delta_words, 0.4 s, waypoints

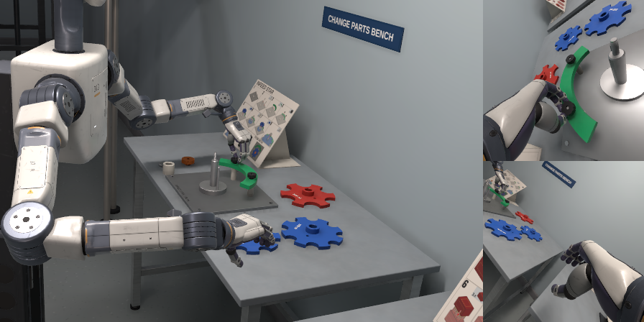R 74 674 1222, 32 87 38, 57 -50 66, 56, tips 15 11 125, 21 82 126, 4 82 125, -12 83 122, -27 85 109. L 49 793 2128, 1 100 0, -76 1 65, 8, tips 6 -38 121, 24 -67 125, 6 -55 123, -10 -43 56, -22 -42 51. Base. Camera 887, 3 35 94, 100 -8 0

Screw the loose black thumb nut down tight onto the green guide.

R left 2 near 2 tipaway 0t500500500i500500500m500499499r500501500l500500499 L left 6 up 2 near 7 cw 1 tipleft 1 open 4t500503500i500497501m500497500r499501501l501501501 B500500501
